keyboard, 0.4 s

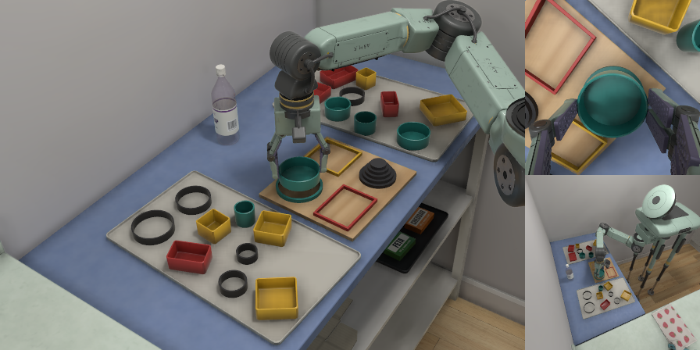R 25 810 1038, 0 100 0, -100 0 0, 81. Base. Camera 883, -4 62 78, 100 6 0

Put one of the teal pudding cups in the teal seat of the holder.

> a1 f4 w2 x10
